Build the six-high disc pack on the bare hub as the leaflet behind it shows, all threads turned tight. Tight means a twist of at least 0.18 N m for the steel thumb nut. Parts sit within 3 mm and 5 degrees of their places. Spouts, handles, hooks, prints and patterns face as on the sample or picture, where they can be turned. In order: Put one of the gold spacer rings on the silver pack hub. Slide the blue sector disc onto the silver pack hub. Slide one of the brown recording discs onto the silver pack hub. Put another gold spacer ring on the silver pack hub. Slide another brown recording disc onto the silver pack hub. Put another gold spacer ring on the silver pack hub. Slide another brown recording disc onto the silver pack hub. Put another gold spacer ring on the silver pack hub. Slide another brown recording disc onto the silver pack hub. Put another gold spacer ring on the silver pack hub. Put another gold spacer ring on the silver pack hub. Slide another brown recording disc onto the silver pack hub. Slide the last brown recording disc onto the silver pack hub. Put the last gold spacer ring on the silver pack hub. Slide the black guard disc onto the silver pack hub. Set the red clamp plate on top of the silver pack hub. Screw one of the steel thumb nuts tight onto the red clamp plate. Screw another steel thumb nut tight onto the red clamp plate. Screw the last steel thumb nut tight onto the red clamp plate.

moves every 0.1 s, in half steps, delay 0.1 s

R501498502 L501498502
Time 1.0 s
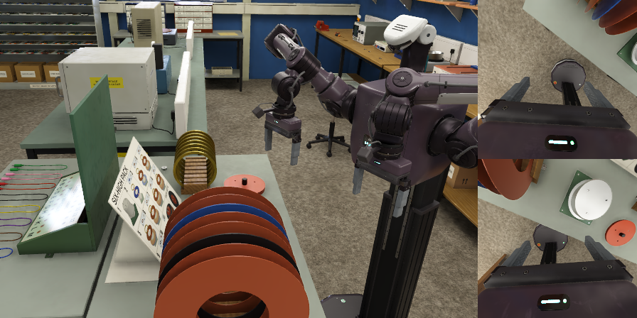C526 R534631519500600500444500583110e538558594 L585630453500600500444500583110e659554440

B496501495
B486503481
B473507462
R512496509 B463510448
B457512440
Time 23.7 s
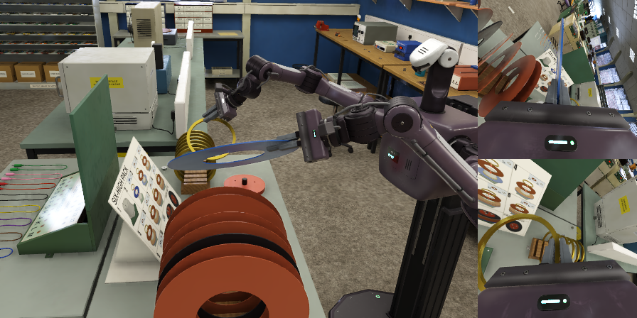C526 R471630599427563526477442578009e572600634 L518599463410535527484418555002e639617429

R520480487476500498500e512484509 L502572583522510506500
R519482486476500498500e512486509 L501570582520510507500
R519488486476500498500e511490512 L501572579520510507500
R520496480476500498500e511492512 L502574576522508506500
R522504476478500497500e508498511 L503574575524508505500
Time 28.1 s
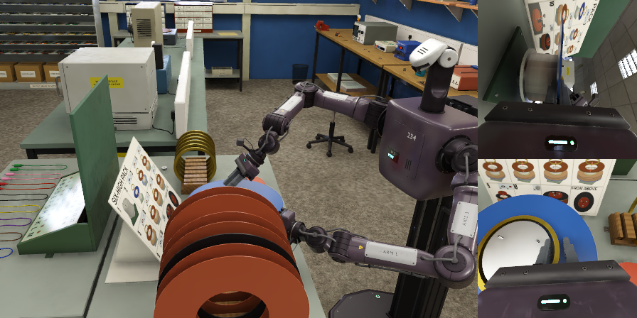C526 R492683563431570482473499596024e572618642 L516686520417501556499400500002e641671445

hold
R505494494
R505488494 L503494498
R505476496 L503500498
R504468505 L503506498
R502466516 L503512498
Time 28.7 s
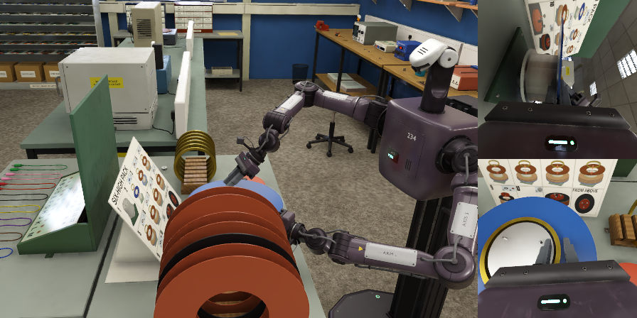C526 R492680562431570481473499596024e572618642 L516687520417500556499400500002e641672446

R500466527 L503514498502498503500
R500470537 L502520499
R501474544e519492526 L502522499504500502500
R499478543 L503522498504500502500
R500484537 L504520499504500502500
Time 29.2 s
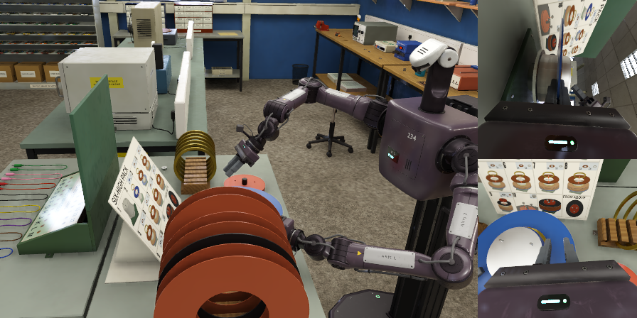C526 R491672571431570481473499596024e576616649 L516694520417503556498400501002e641673447

R500490527 L503522500504498502500
R502492516 L502522499504498502500
R502494506 L503518498504500502500e491500504
R503496500 L503514498e491498504
L502506499e496504508
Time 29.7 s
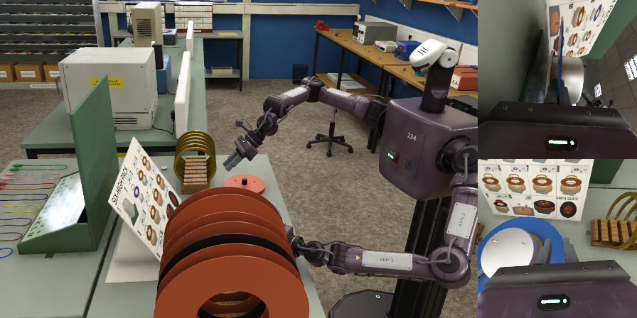C526 R491670577431570481473500596024e580616653 L516701520417505555496400503002e640674449

L503502498e499506508
Le500506507
Le500506507
Le500506507
Le500506507
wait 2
L503496500500500500513
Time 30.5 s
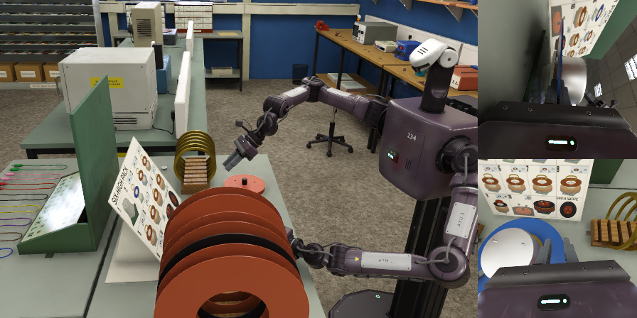C526 R491670577431570481473499596024e580616653 L516703520417505556496400503002e639674449

hold
hold
hold
hold
hold
